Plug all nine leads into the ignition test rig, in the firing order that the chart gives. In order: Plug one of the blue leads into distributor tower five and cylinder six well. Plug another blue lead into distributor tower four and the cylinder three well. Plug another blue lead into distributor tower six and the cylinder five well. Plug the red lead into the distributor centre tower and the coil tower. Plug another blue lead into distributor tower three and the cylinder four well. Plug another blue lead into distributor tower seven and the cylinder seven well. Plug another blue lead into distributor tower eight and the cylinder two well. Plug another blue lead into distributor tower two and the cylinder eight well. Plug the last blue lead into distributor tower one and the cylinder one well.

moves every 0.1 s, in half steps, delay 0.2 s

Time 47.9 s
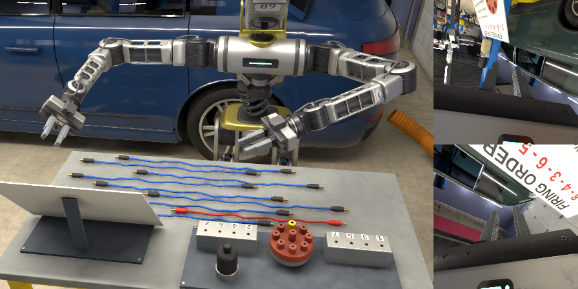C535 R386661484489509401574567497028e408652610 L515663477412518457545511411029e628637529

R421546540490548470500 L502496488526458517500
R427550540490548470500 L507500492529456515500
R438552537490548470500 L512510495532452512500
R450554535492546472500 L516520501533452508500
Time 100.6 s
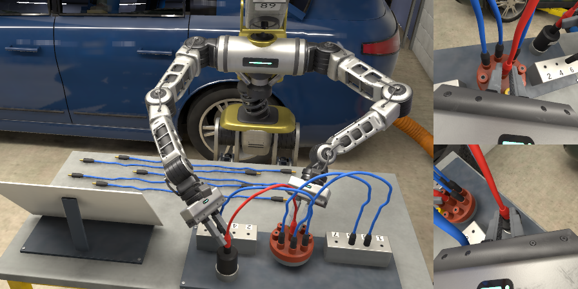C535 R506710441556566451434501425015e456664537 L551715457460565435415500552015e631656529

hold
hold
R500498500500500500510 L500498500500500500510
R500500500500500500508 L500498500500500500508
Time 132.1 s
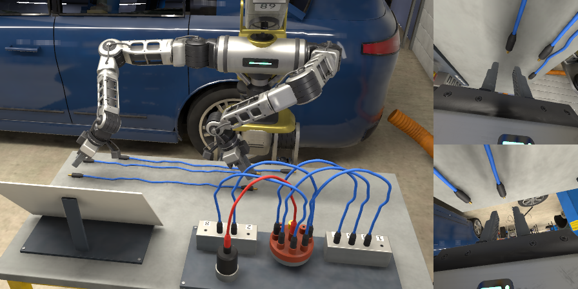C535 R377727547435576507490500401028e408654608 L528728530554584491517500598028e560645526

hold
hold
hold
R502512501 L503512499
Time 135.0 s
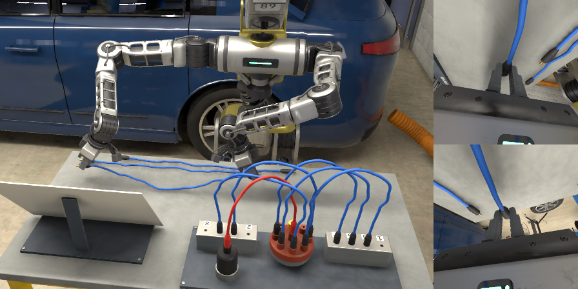C535 R388726543453587515469500405016e408652602 L534726526537593501498500600015e583649519

R560466481487528473500 L525464487496476528500
R565466480487528475500 L526466485496476528500
R567468479487526475500 L526468485494476527500
R572472478484526476500 L526470483492476527500
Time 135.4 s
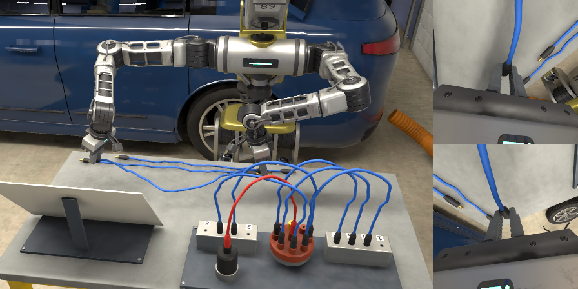C535 R400718540474595515450500413016e408651602 L539718524516599503480500598015e602644519

R574474477482526476500 L524472482492476527500
R577474474482526478500 L522472482492476527500
R580476470482526478500 L521472479490476526500
R583478469479526479500 L521476479488476526500
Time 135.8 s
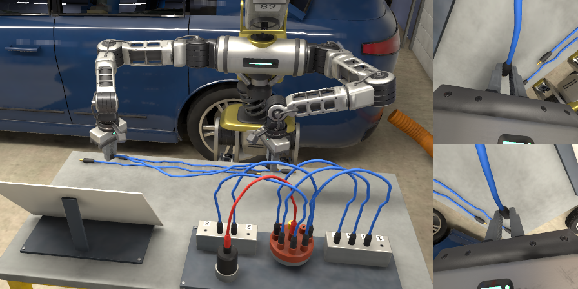C535 R416712535494600506434501424016e408651602 L544711520495600498463500593015e620643524

R583480469479526479500 L521478479486476525500
R583480467479526481500 L520478477486476525500
R582482465476526482500 L518478474485476522500e550498534
R583484463476526484500e500496492 L518482474483476522500
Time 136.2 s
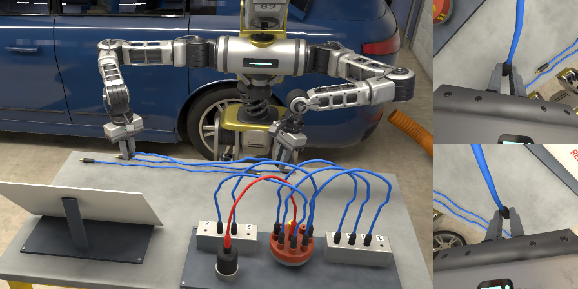C535 R434707528509599491421502439016e408650602 L549706516478597486447500584015e634644531

R581486462476528484500e502492486 L518484474483476522500
R584488459475526486500 L518484470481476521500
R585490455473524485500 L516486467479476521500
R589490450471522487500 L515486465476480522500
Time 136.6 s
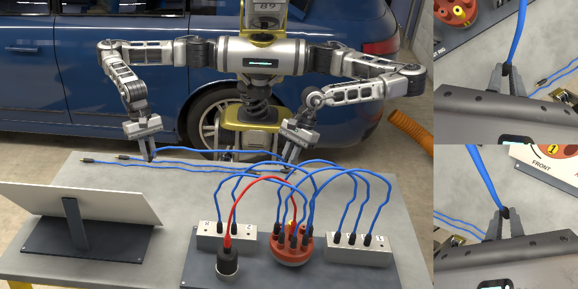C535 R452704520516595471410502456016e408649598 L553702510466589469432500573015e643645539

R592492445468518488500 L514488460474486523500
R598494440466510487500 L509490457473492525500
R599498438466504487500e519506424 L506492454474498523500
R595500435468500488500e530508415 L502496453475500520500
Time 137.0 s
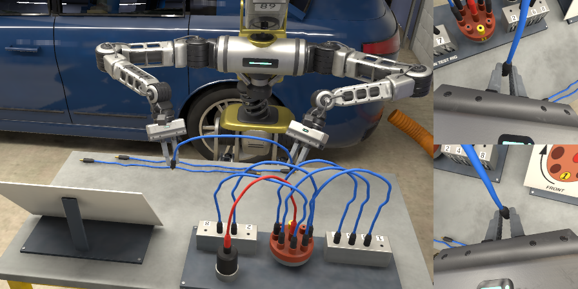C535 R471702509519584449405502469015e410650585 L556699502458575450423500564015e650650545

R593504435472500489500 L498500451478500516500
R588508431481500492500 L493504450483500514500
R585510428489500496500 L489506446491500508500
R580514424 L484510445497500503500
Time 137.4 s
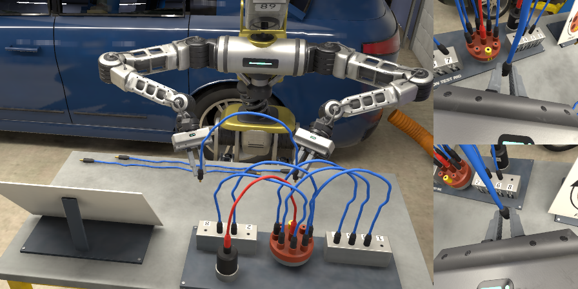C535 R492702496525570433405504468015e419653566 L556699491449559438423500564015e652655548

R577520421e576516417 L480514444497500501500
R571526419e579516426 L474520442
R565530420e578516436 L470526441
R548534425e569520452 L469532444
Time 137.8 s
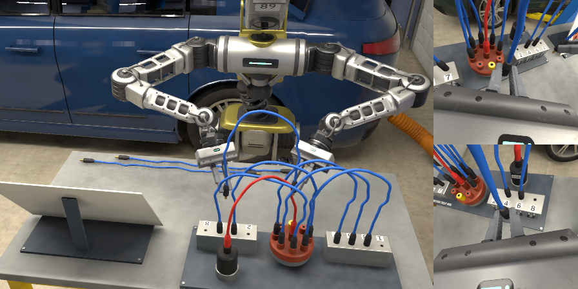C535 R508705482526567431405504468015e431656552 L553701481447556436423500564015e648656543

R535532433e559516464 L471530451
R521528452 L475524465
R510522468497502501500 L482520478
R501510482 L489508488
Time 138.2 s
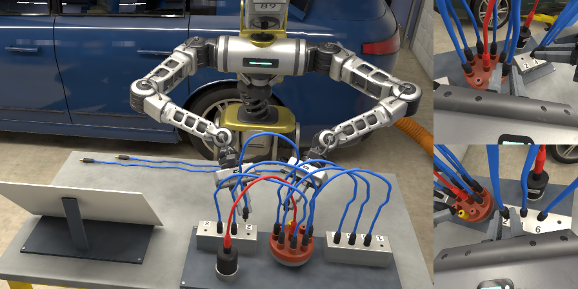C535 R521713465526567431405504468015e448660540 L546708468447556436423500564015e637660534

hold
R498500499
L502500501
hold
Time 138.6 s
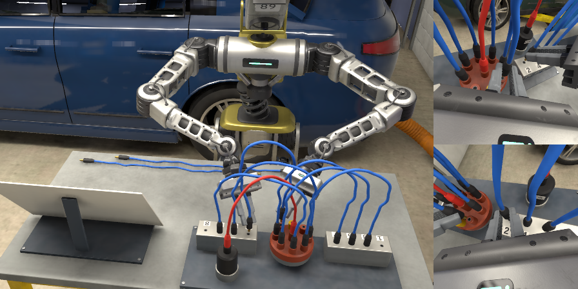C535 R522714462525567430405503469015e449661540 L544710465447556436423500564015e635661533

hold
hold
hold
hold
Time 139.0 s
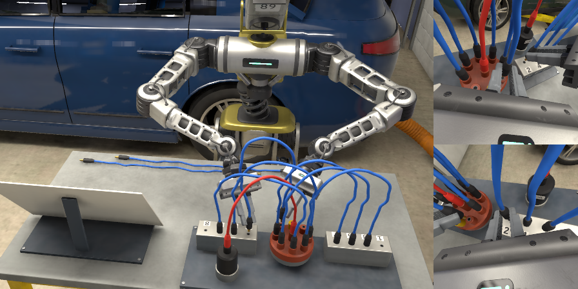C535 R522715462525567430405503469015e449661540 L544710465447556436423500564015e635661533

hold
hold
hold
hold
hold
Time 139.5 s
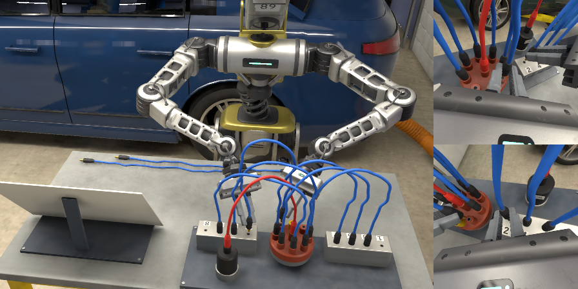C535 R521715462525567430405503469015e449661540 L544710465447556436423500564015e635661533

hold
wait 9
R497508501502500501500 L500508500
R497514501 L500516500499498502500
R497520501502500501500 L500520500
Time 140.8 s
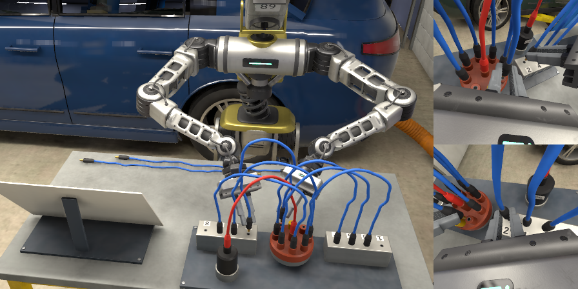C535 R521715462525567430405503469015e449661540 L544710465447556436423500564015e635661533

R500520500 L500520500500500500500
R500520500 L500520500e496504499
R500524500 L500524500
R498530499 L500534500
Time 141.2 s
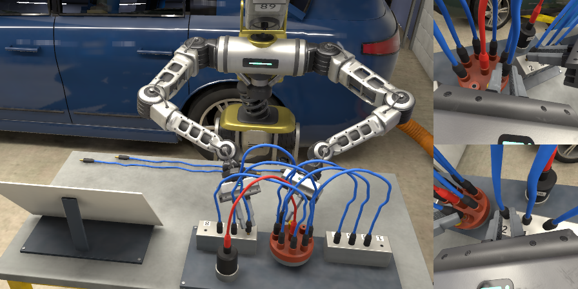C535 R521719462525567430405503469015e450664540 L544713465447554435423500563015e635664533

R498534499 L500542500
R498536499 L500552500
R498542499506500500500 L501558498
R498534499 L501540498
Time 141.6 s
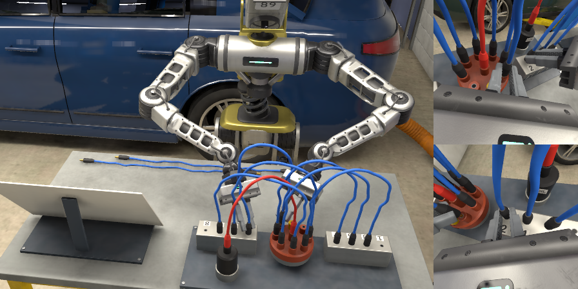C535 R521721462525566429405503469015e450666540 L544715466446553434423500563016e635666534

L501532498
R498526499 L501524498
R498516499 L501516498
R498508499 L501506498
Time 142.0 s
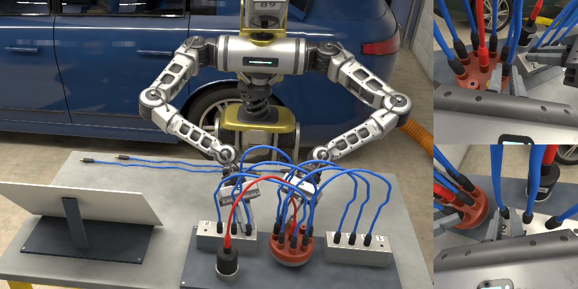C535 R521722462526566429405503469015e450667540 L544717466446552434423500563015e634668534

R498500499 L501498498
R498498499
hold
hold
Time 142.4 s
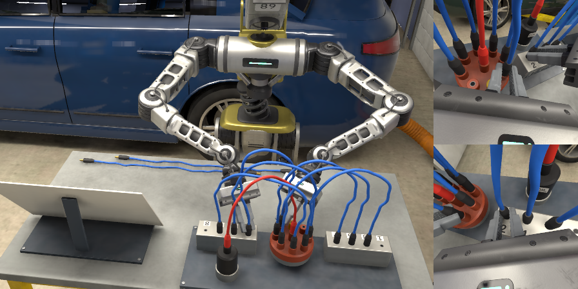C535 R521722462526567431405504469015e450666540 L544717466447555436423500563015e635666533

R497500501500500500510 L502498501500500500510
R498500499500500500508 L502500501500500500508
hold
R499500504e498494499 L501502503
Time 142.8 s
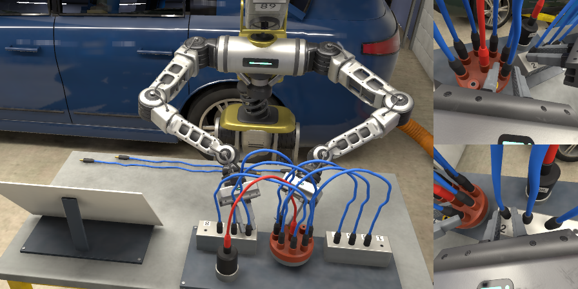C535 R521721462525568431405504469024e450666540 L544717466447555436423499563023e635666533

R493488517e484486505 L508492515
R484474533e469482513 L518480529
R468466549502498501500e451478524 L522472543
R454466559504496501500e436474537 L520470550503504499500
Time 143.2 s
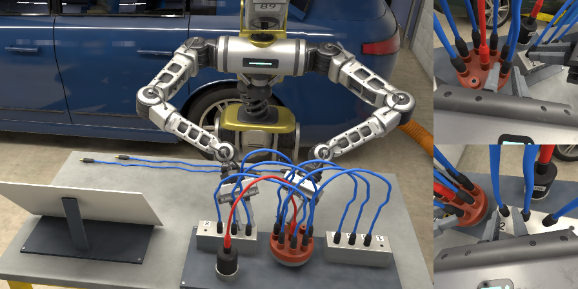C535 R519719465525568431405504469024e447663541 L546715469447555436423499563023e637665535

R441470568510488503500e426462548 L512474556509510492500
R432474571515482507505e427450555 L508478557512516487500
R429480568520476510500 L502486555515520484500
R430486564522474511500e467472532 L499488550518522483500e497438495
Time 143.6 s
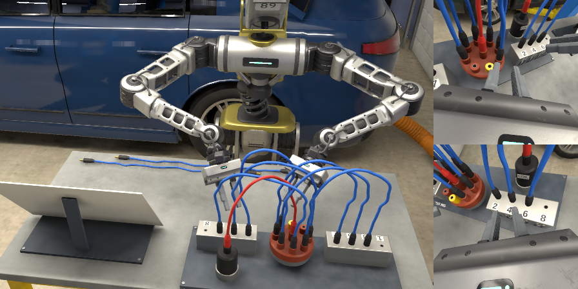C535 R507712479529572437408503462029e432655551 L549709480446561442427500568023e644657539

R429488562524474512500 L494490546519524479500
R424492564523472513500e458464556 L492494548517524478500e488464492
R420494563524472516500 L491498550517522478500e481462488
R420496563524474518500 L491498550516522476500
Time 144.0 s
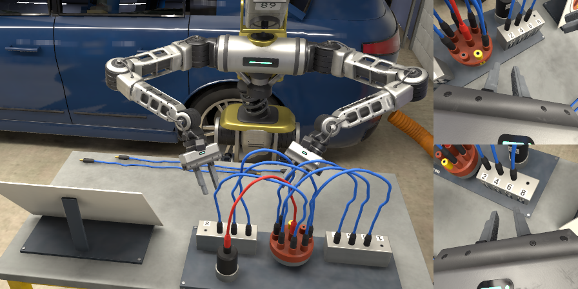C535 R494709491532582453415503447029e423650560 L549707489447574458438500578023e643648538

R415498566522474517500 L489500549514522475500
R410502566521474519500 L486502552516524476500
R410502566521474521500 L487502550514524475500
R408502566521474521500 L485504550512522474500
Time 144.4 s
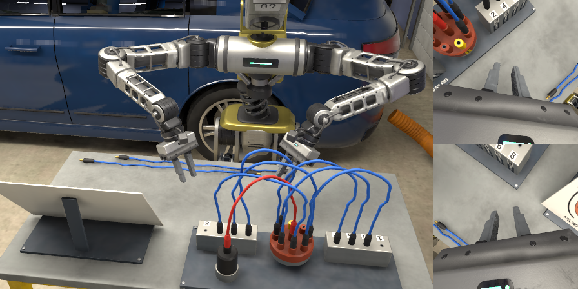C535 R476708505528592473426502432029e416646573 L547707500455586475451500587023e638641535

R406504567518474522500 L485508550510522474500
R407506565518476522500e483500553 L485508550508522473500
R407508565516476524500e488500551 L485508550508520475500
R405510565516474524500 L483510549508520475500e436480478
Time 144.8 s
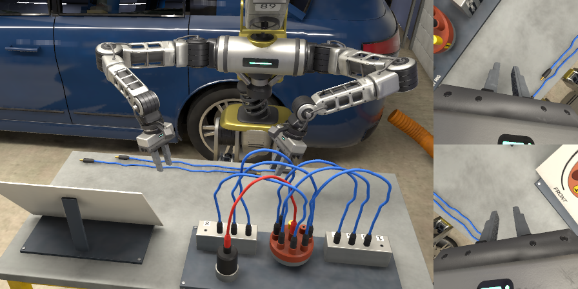C535 R454709521515599492442502419029e410646588 L543708513472596491469500595023e627635529

R405512565515474526500 L483512547506522473500
R405512563513476527500 L483512547504522472500
R405514563513476527500 L485514548504522472500
R408514561513474527500 L485516548504522472500
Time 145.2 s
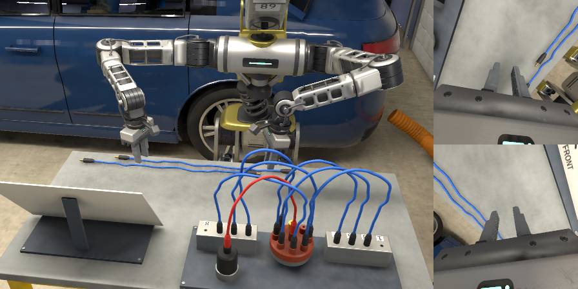C535 R436711533500600501455501410029e408648596 L540710522489599498482500598023e616632525

R410514560510474528500 L486518546502522473500
R411516558508476530500 L486518544500522473500
R413518557508478530500 L486520544498520472500
R414520555508480530500 L486522544499518470500
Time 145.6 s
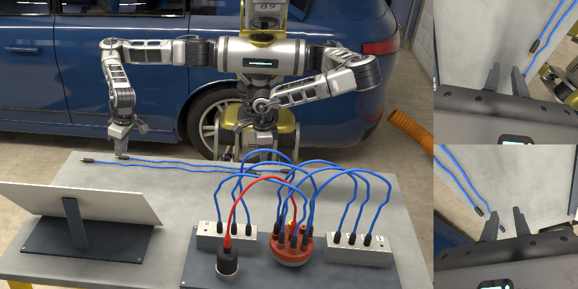C535 R417714546479598507473501404029e408652609 L537713532509600500499500600023e600631522

R414522555506484533500 L488526545497514468500e398508510
R413526557504488535500e514514557 L489528543496510465500e394514517
R418530554503494537500e514512544 L489532543496506465500
R424534550505498537500e508504528 L488536538496502465500e410552520
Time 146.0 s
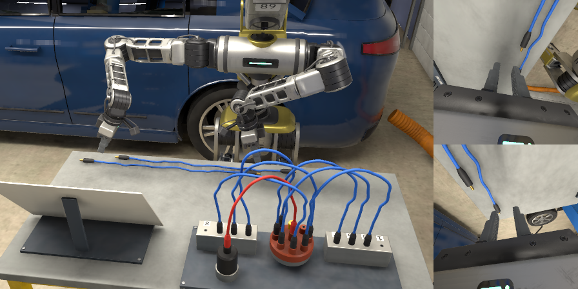C535 R398719558456590507486501401029e409655622 L534718541532595496511500599023e580632522

R435538541505500531500 L492542531496500472500e432564517
R448540532502500521500 L494544525498500480500e454568513
R468538522500500513500e499492491 L497538516497500489500e481564507
R484530510e494484486 L498530508499500496500e497554497
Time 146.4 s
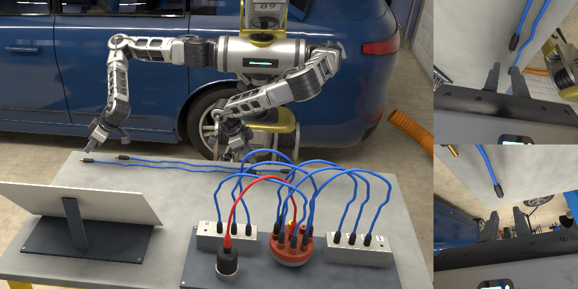C535 R381728568435575508488501401029e412657629 L532728549554584493513500599023e559645527

R495516503e496488486 L499518502e501530496
hold
hold
hold
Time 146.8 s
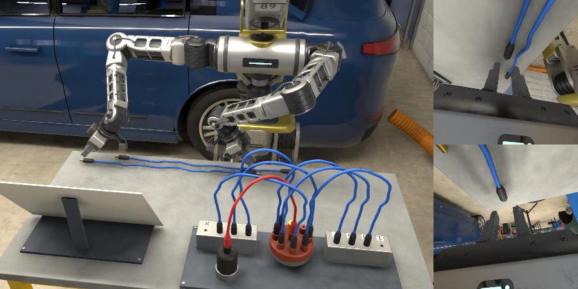C535 R379732570433574509488500401029e411654627 L531732550556583493513500599023e558653527

R501512498 L500514500
R503526499 L500526500e504530499
R503534499 L500534500e509544499
R502534501 L500534500e504536501
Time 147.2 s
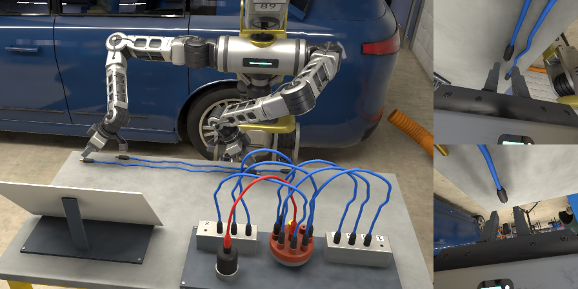C535 R379734570433574508488500401029e410654625 L531735550556583493513500599023e558655527

R500530500e495494475 L500530500e499522502
R500522500e494492477 L500522500
R502514501e498496487 L500514500
R500508500e496498492 L500508500
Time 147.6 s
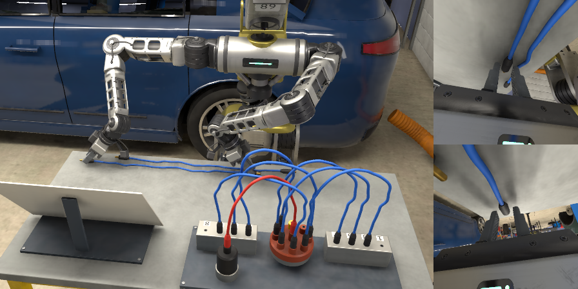C535 R379740570433574508488500401029e409654621 L531740550556583493513500599023e559661527

L500504500
hold
hold
R500500500499500497472 L500500500500500500477
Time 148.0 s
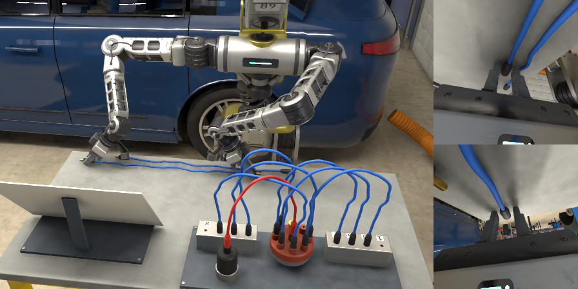C535 R379742570433574509488500401029e409653619 L531742550556583493513500599023e558662528

hold
R500500500500500500500
hold
hold
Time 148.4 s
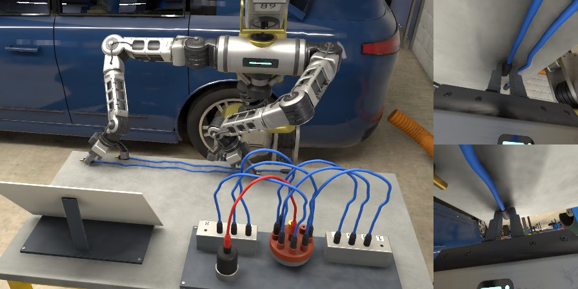C535 R379742570434575508488500401015e409653619 L532742550556583493513500599015e558662528

hold
R512484487501502498500 L507484490501498503500
R523466474499504496500 L515466478501496504500
R534452464499508491500 L521452465501488511500
R542446461496514484500 L524448462501482517500
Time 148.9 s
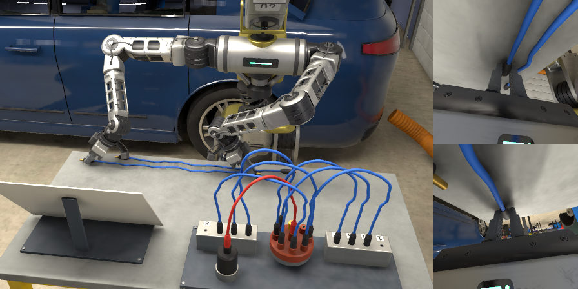C535 R381739568435575509487500401015e409653619 L533740549555583493512500599015e562659526

R547448458496518478500 L526448462502476521500
R548454460495520475500 L526454464501474525500
R545460462494520473500 L523458465498474527500
R547462462492520472500 L523460467498474527500
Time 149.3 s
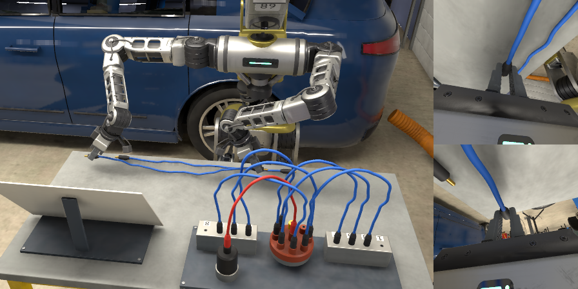C535 R390728559446583513476500403015e408653617 L538729541543590501498500600015e580650520

R550464461489520474500 L521462467496474528500
R554464462489520474500 L521464467496474528500
R556466461489520474500 L519466466494474527500
R559468460487520473500 L518468468492474527500
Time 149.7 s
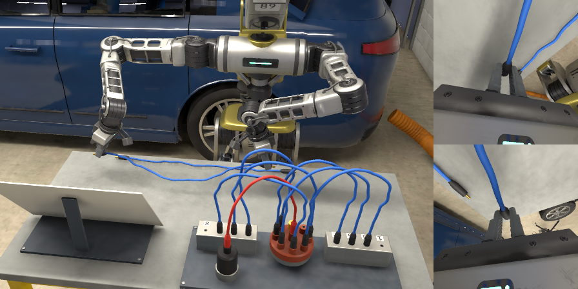C535 R399721552463592514464500407015e408653613 L542721535525597505481500598015e596646519

R561470458487520475500 L516468467490474526500
R563472459487520475500 L514470467490474526500e568486523
R566474457484518476500 L513472466488474526500
R566476456482518476500 L512474468488474526500
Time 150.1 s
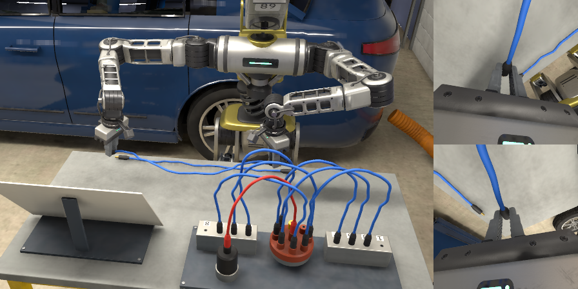C535 R412714544483598510450500413015e408652609 L546714528505600502462500592015e614643522

R568478456482520476500 L510474468486474525500
R570478457482520478500 L508476467485474522500
R571480455482520478500 L508478467483476522500
R569482454481520480500 L509480465483474522500
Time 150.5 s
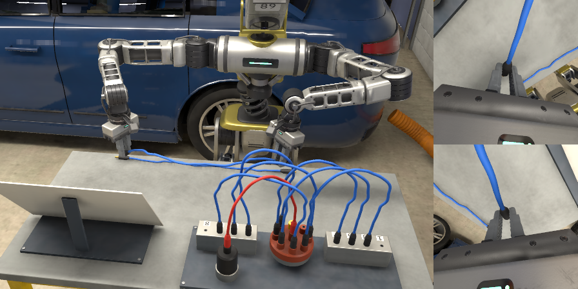C535 R428708533504600497437500423015e408651604 L549708520484598489443500582015e630642529

R567484454479520479500 L509480465481474521500
R569486452477518480500 L509482465479474521500
R567486452477518480500e502494486 L509484465480474519500
R565488451477518480500e503494482 L509486465478476518500
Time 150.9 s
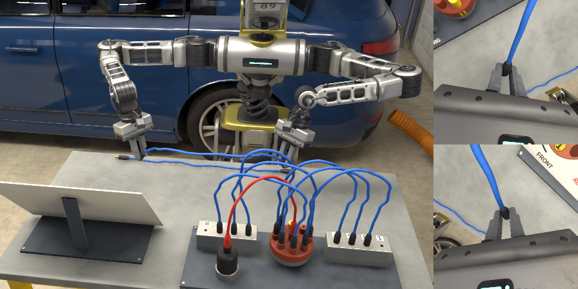C535 R443704524517597482426501433015e408651601 L551703512473592472428500569015e638644534

R565490447474516482500e504496480 L510488461475478520500
R568492443472514481500 L514488456473482519500
R569492440470510480500 L515490452471490520500
R568496435469504478500 L516492448468496522500
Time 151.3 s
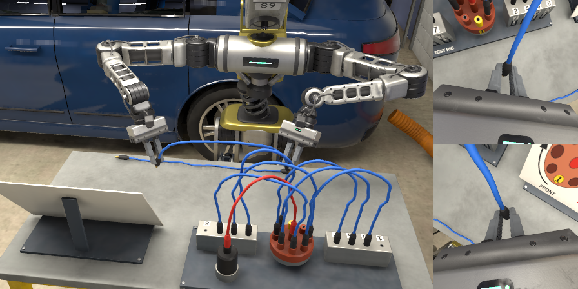C535 R458702512527588462418500443015e408650595 L553700504467581452417499556015e643647538

R568500429467500479500 L520496443469498520500
R566504422470500482500e507508471 L525498434471498518500e527522529
R558512413479500487500e524508422 L529504425479500512500
R552520405489500495500 L531512422489500507500
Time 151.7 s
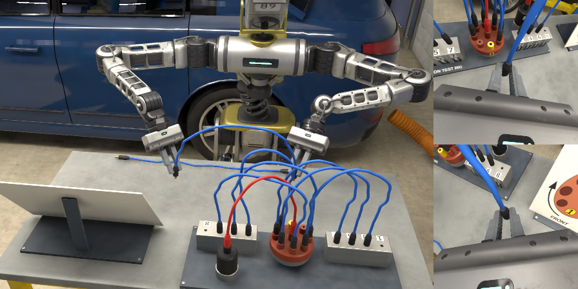C535 R473702498538573443416501445015e410652586 L557699492458563434415499553015e650653545

R549530404496500499500 L523522419
R543538409 L512528422498500499500
R537540421 L498532432
R534538437 L487532446
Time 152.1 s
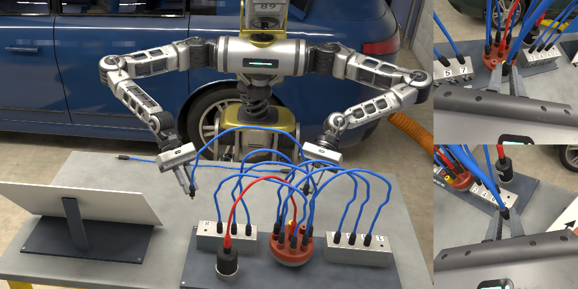C535 R485706478542567438416501445015e420655566 L562703475455556430415499553015e649655544

R524530455 L483526461
R515522471 L485518474
R506512487 L491510487
hold
